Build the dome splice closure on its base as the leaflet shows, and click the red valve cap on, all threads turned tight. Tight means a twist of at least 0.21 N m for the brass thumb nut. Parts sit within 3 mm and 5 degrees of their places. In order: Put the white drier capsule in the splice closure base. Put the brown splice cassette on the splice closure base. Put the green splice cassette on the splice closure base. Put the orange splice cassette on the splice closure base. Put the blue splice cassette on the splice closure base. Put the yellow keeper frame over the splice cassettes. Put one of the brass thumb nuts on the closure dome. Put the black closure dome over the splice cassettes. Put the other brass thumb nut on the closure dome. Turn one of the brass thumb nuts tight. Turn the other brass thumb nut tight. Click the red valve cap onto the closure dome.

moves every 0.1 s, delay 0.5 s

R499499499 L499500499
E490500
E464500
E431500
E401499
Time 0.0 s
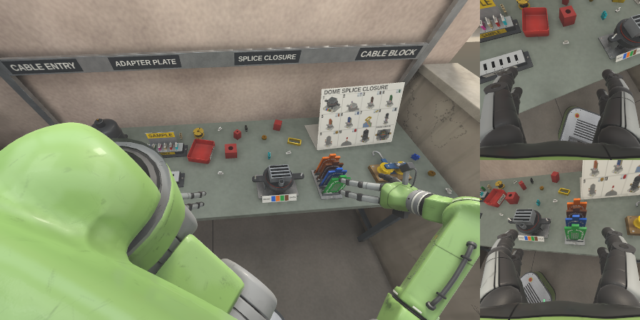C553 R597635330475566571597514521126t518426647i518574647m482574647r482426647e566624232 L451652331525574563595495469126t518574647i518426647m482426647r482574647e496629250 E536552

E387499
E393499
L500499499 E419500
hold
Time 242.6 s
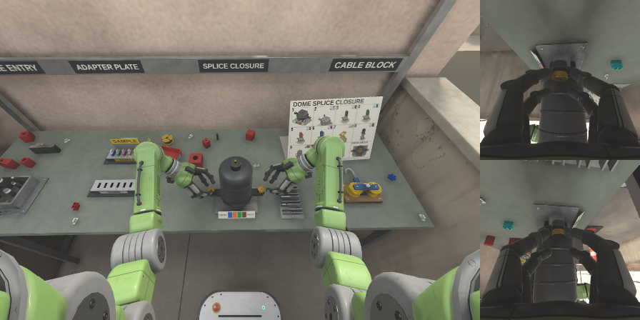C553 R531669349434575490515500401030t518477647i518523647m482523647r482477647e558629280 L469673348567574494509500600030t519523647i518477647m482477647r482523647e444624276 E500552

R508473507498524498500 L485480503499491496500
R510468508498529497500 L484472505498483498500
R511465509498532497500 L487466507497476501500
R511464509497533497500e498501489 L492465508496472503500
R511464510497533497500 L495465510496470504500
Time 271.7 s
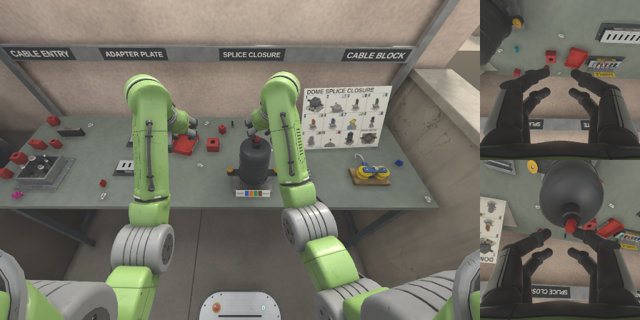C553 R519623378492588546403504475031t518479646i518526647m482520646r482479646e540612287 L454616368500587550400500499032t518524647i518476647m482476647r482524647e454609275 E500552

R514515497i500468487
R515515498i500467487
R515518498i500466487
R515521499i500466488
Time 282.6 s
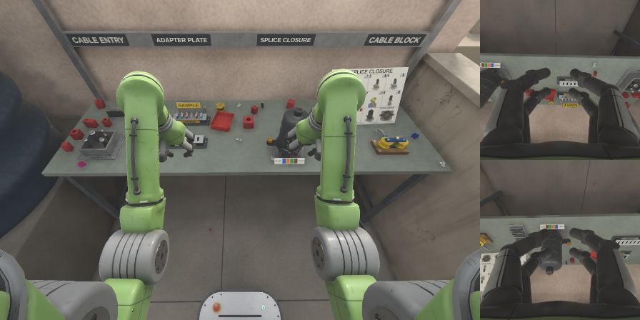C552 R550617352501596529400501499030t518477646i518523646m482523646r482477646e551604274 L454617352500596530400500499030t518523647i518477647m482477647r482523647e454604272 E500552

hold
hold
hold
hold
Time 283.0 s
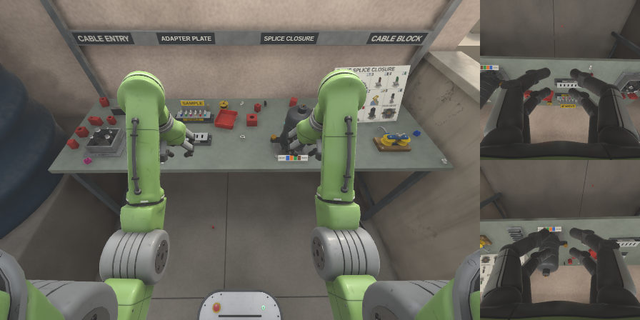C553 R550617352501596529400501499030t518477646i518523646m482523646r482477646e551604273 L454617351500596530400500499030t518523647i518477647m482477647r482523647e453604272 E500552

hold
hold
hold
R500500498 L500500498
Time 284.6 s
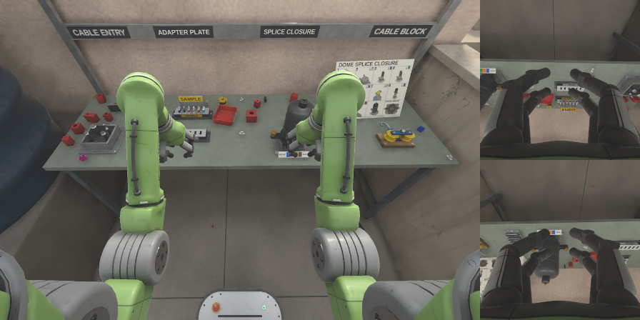C553 R549618352501596529400501499030t518477646i518523646m482523646r482477646e550604272 L453618351500596529400500499030t518523647i518477647m482477647r482523647e452604270 E500552

R500521498e500522501 L500520499e500521501
R500520499e500521501 L500521499e500521501
R500521499e500522501 L500522499e500522501
R500522499e500522501 L500522499e500523501
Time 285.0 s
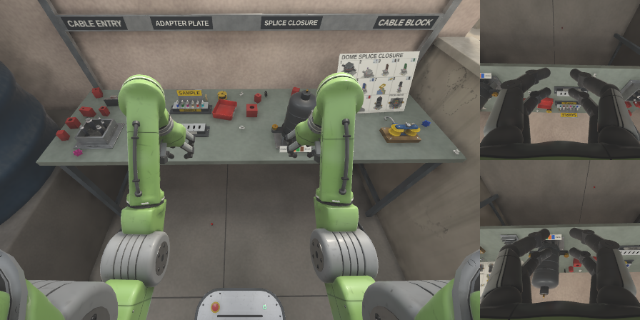C553 R549619352501596529400501499030t518477646i518523646m482523646r482477646e550605272 L453619351500596529400500499030t518523647i518477647m482477647r482523647e452605270 E500552

R500521499e500522501 L500521499e500522501
R500521499e500522501 L500521499e500522501
R500520499e500521501 L500520499e500521501
R500520499e500520501 L500520499e500520501
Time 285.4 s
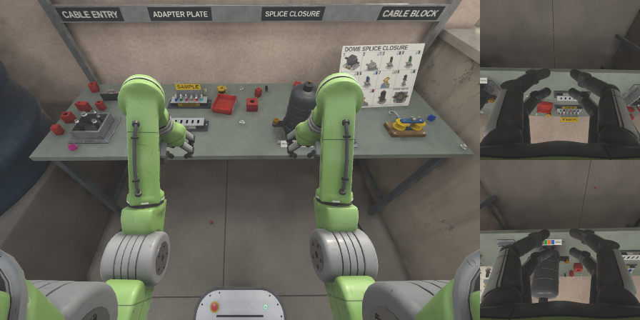C553 R549619352501596529400501499030t518477646i518523646m482523646r482477646e550605272 L453619351500596529400500499030t518523647i518477647m482477647r482523647e452605270 E500552

R500519499e500520501 L500519499e500520500
R500520499e500520501 L500520499e500520501
R500519499e500520500 L500519499e500520501
R500519499e500520500 L500519499e500520501
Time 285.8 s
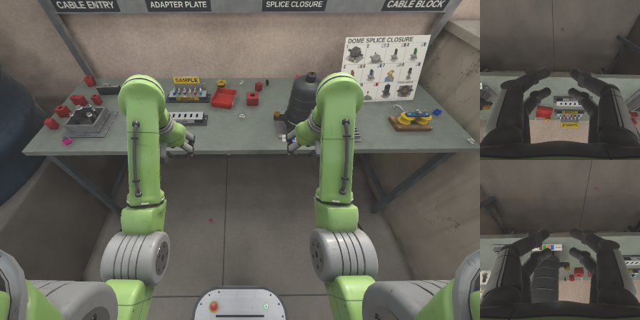C553 R549619352501596529400501499030t518477646i518523646m482523646r482477646e550605272 L453619351500596529400500499030t518523647i518477647m482477647r482523647e452605270 E500552

R500519499e500520501 L500519499e500520500
R500519499e500520501 L500519499e500520500
R500519499e500520501 L500520499e500520501
R500519499e500520500 L500519499e500520501
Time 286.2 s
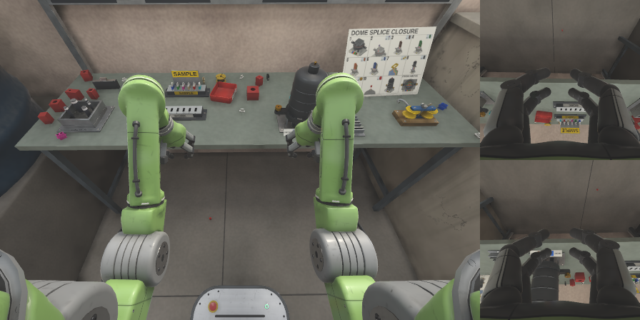C553 R549619352501596529400501499030t518477646i518523646m482523646r482477646e550605272 L453619351500596529400500499030t518523647i518477647m482477647r482523647e452605270 E500552

R500519499e500520500 L500519499e500520501
R500519499e500519501 L500518499e500519501
R500518499e500519501 L500518499e500519500
R500517499e500518501 L500518499e500518500
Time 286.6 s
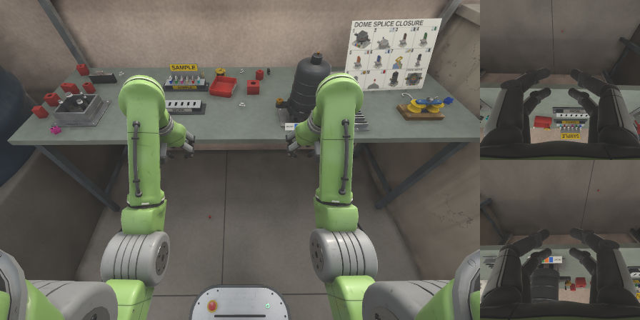C553 R549619352501596529400501499030t518477646i518523646m482523646r482477646e550605272 L453619351500596529400500499030t518523647i518477647m482477647r482523647e452605270 E500552

R500517499e500518501 L500518499e500518500
R500517499e500518500 L500517499e500518501
R500517499e500518500 L500516499e500518501
R500518499e500518500 L500517499e500518501
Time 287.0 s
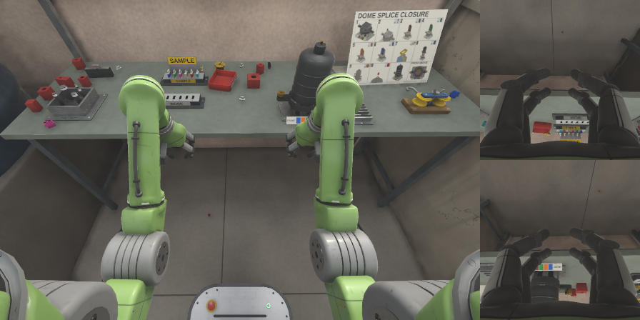C553 R549619352501596529400501499030t518477646i518523646m482523646r482477646e550605272 L453619351500596529400500499030t518523647i518477647m482477647r482523647e452605271 E500552

R500517499e500518501 L500517499e500518500
R500517499e500518501 L500517499e500518500
R500516499e500517501 L500517499e500517501
R500516499e500517501 L500516499e500517501
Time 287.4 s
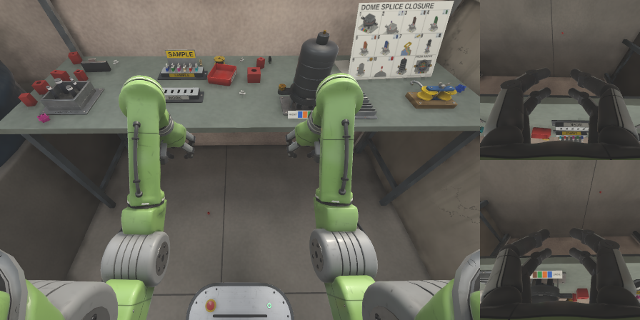C553 R549619352501596529400501499030t518477646i518523646m482523646r482477646e550605272 L453620351500596529400500499030t518523647i518477647m482477647r482523647e452605270 E500552

R500516499e500517501 L500516499e500517501
R500517499e500518500 L500517499e500518500
R500517499e500517500 L500517499e500518500
R500516499e500517501 L500516499e500517501
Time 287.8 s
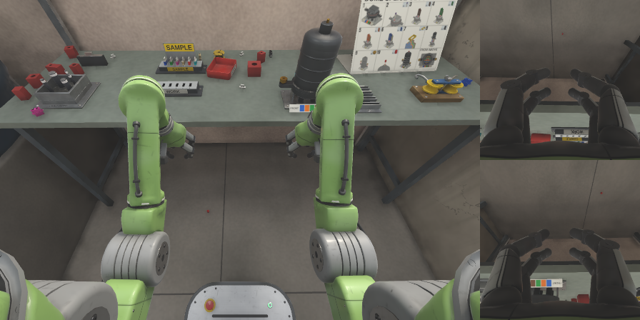C553 R549619352501596529400501499030t518477646i518523646m482523646r482477646e550606272 L453619351500596529400500499030t518523647i518477647m482477647r482523647e452605271 E500552

R500515499e500516501 L500515499e500516501
R500513499e500514501 L500513499e500514501
R500509499e500511502 L500509499e500511502
R500506499e500508502 L500506499e500508502
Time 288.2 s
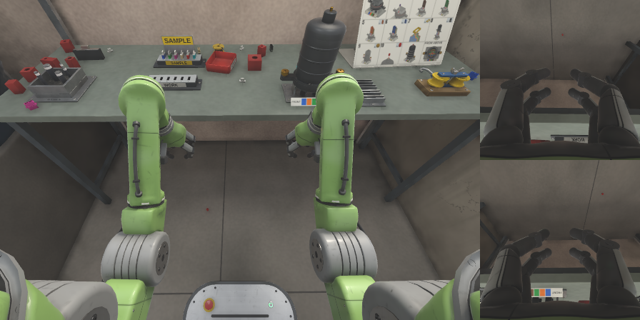C553 R549619352501596529400501499030t518477646i518523646m482523646r482477646e550606272 L453619351500596529400500499030t518523647i518477647m482477647r482523647e452605271 E500552

Re500503501 Le500503501
Re500501501 Le500501501
hold
hold
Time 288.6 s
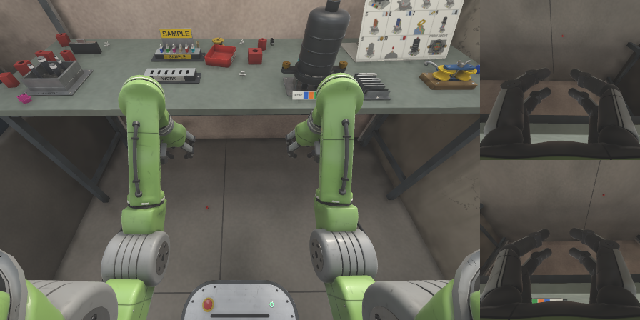C553 R549619352501596529400501499030t518477646i518523646m482523646r482477646e550605272 L453619351500596529400500499030t518523647i518477647m482477647r482523647e452605271 E500552

hold
hold
R500503499 L500503499
R500506499e500507501 L500506499e500507501
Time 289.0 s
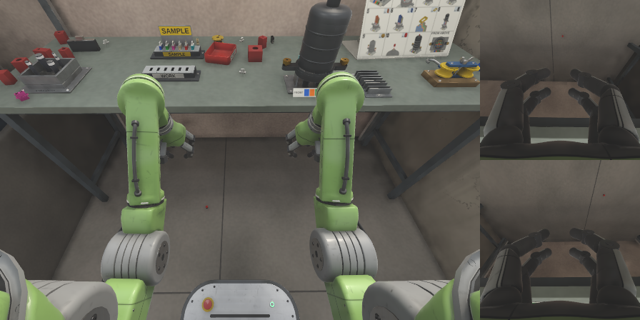C553 R549618352501596529400501499030t518477646i518523646m482523646r482477646e550605272 L453619351500596529400500499030t518523647i518477647m482477647r482523647e452605271 E500552

R500510500e500511501 L500510500e500511501
R500514500e500514501 L500513500e500514501
R501517499e500517500 L500517499e500517500
R500520499e500520500 L500520499e500520500
R500523499e500523500 L500523499e500523500
R500525499e500525500 L500524499e500525500
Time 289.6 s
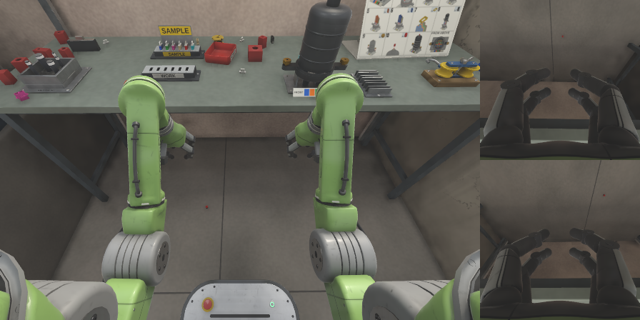C553 R549619352501596529400501499030t518477646i518523646m482523646r482477646e550606273 L453620351500596529400500499030t518523647i518477647m482477647r482523647e452606271 E500552

R500523499e500524501 L500523499e500524501
R500521499e500523501 L500522500e500523501
R500521500e500522501 L500522500e500522501
R500521500e500522501 L500521499e500522500
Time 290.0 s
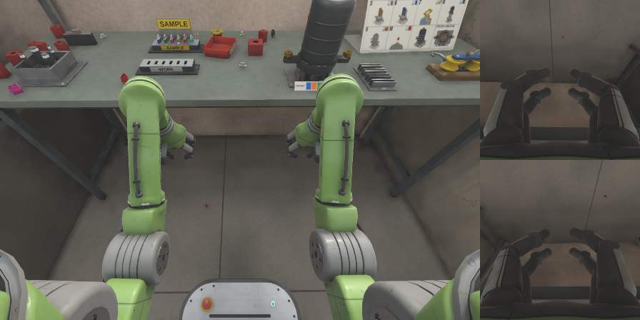C553 R549619352501596529400501499030t518477646i518523646m482523646r482477646e550606272 L453620351500596529400500499030t518523647i518477647m482477647r482523647e452606271 E500552

R500521499e500522501 L500521499e500522500
R500521499e500522500 L500521499e500522500
R500522499e500522500 L500522499e500522500
R500521499e500521500 L500521499e500521501
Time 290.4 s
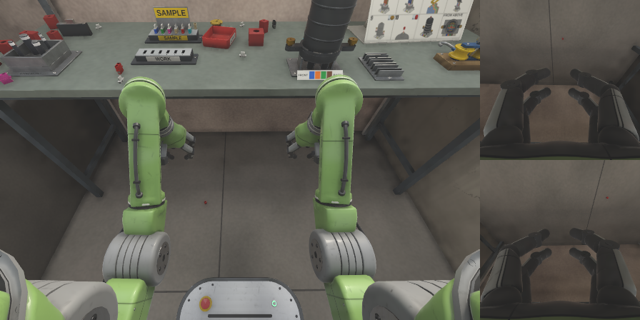C553 R549620352501596529400501499030t518477646i518523646m482523646r482477646e550607272 L453620351500596529400500499030t518523647i518477647m482477647r482523647e452606271 E500552

R500521499e500522501 L500521499e500522501
R500520500e500521501 L500520500e500521501
R500520500e500520501 L500520500e500520501
R500519499e500520500 L500519499e500520500
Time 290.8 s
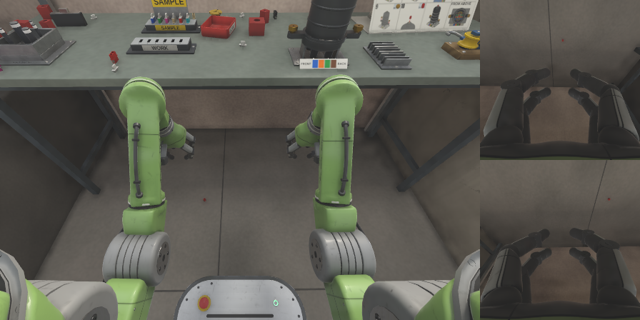C553 R549620352501596529400501499030t518477646i518523646m482523646r482477646e550607273 L453620351500596529400500499030t518523647i518477647m482477647r482523647e452606271 E500552

R500519499e500521500 L500519499e500521500
R500519499e500520501 L500519499e500520501
R500519499e500520501 L500519500e500520501
R500520499e500520500 L500520499e500520500
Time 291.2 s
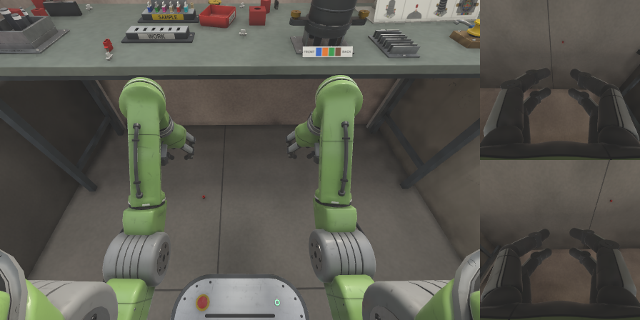C553 R549620352501596529400501499030t518477646i518523646m482523646r482477646e550607273 L453620351500596529400500499030t518523647i518477647m482477647r482523647e452607271 E500552

R500520500e500520500 L500519499e500520500
R500519500e500520501 L500519499e500520500
R500519499e500520501 L500519500e500520501
R500519499e500519500 L500519500e500519501
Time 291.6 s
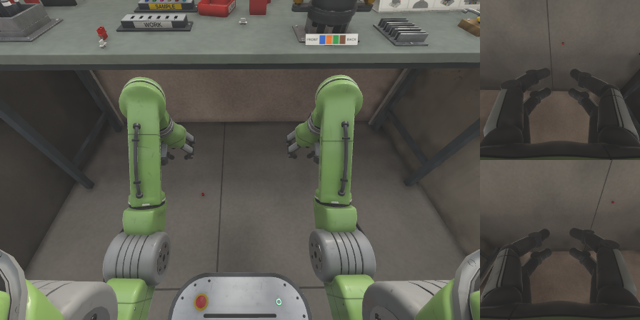C553 R549620352501596529400501499030t518477646i518523646m482523646r482477646e550607273 L453620351500596529400500499030t518523647i518477647m482477647r482523647e452607271 E500552

R500518499e500519500 L500518499e500519500
R500518500e500519501 L500518499e500519500
R500518500e500519501 L500518500e500519501
R500519500e500519500 L500519500e500519501
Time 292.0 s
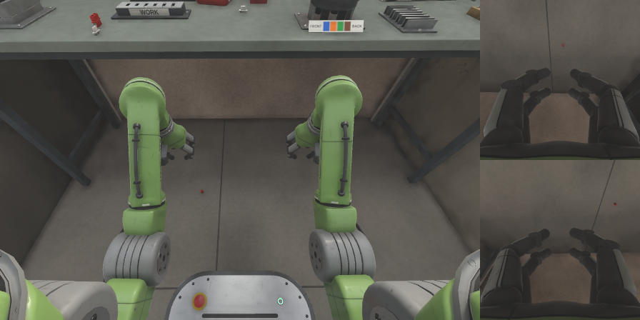C553 R549620352501596529400501499030t518477646i518523646m482523646r482477646e550607273 L453621351500596529400500499030t518523647i518477647m482477647r482523647e452607271 E500552

R500518499e500519500 L500519499e500519500
R500518499e500519500 L500518499e500519500
R500517499e500518501 L500517500e500518501
R500517500e500518501 L500517500e500518501
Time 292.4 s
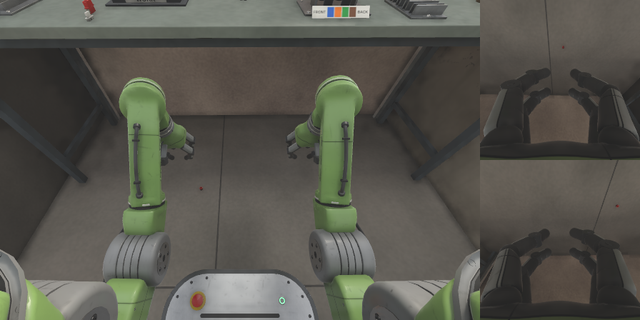C553 R549620352501596529400501499030t518477646i518523646m482523646r482477646e550607273 L453621351500596529400500499030t518523647i518477647m482477647r482523647e452607271 E500552

R500517500e500518501 L500517499e500518500
R500518499e500518500 L500517499e500518500
R500518499e500518500 L500517499e500518500
R500517500e500517500 L500517500e500517501
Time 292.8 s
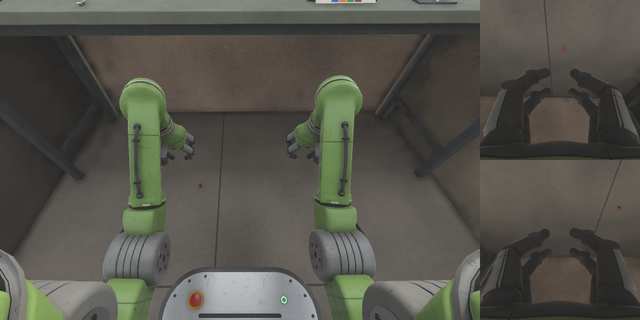C553 R550620352501596529400501499030t518477646i518523646m482523646r482477646e550607273 L453621351500596529400500499030t518523647i518477647m482477647r482523647e452607271 E500552

R500516500e500517501 L500516500e500517500
R500515499e500517501 L500516500e500517500
R500515499e500516500 L500515499e501517501
R500512500e499514501 L500513499e501514501
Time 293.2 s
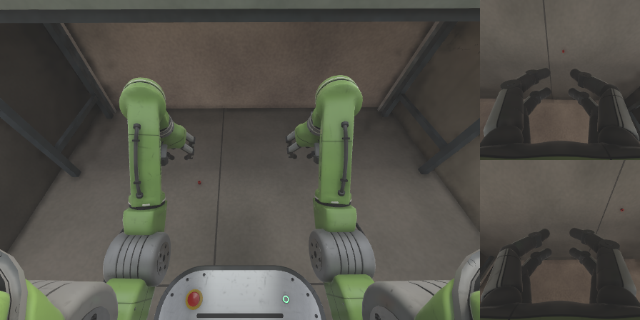C553 R550620352501596529400501499030t518477646i518523646m482523646r482477646e550607273 L453621351500596529400500499030t518523647i518477647m482477647r482523647e452607271 E500552

R500509500e499511501 L500509500e501511501
R500505499e499507501 L500505500e501507501
R500503499e500503500
hold
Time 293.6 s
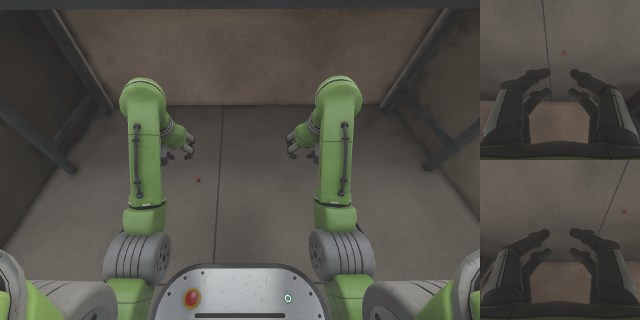C553 R550620352501596529400501499030t518477646i518523646m482523646r482477646e550607273 L453621351500596529400500499030t518523647i518477647m482477647r482523647e452607271 E500552

Re499501501 Le500501500
hold
hold
L499511505503501500500
